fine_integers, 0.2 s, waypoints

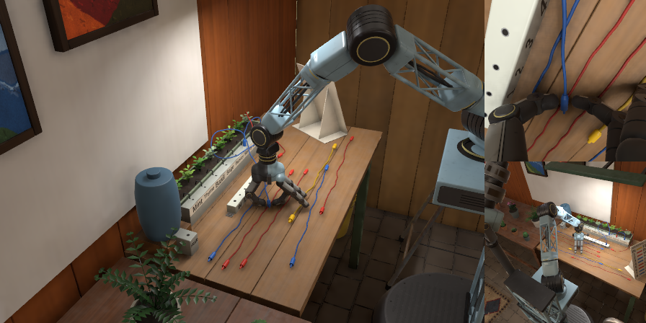R 687 219 804, -3 2 -100, -89 -46 2, 21, tips 0 -23 158, 30 125 157, 0 21 160, -30 124 157. Base. Camera 168 1403 1750, 40 -76 -51, -90 -44 -3
68704,21884,80388,-26860,16280,606,2074,0,-2309,15780,3034,12456,15716,0,2095,16044,-3034,12442,15691,0,0,0

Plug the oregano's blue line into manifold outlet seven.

68640,21837,80083,-26761,16236,561,2083,0,-2300,15850,3034,12540,15631,0,2157,15997,-3034,12388,15749,12,0,0
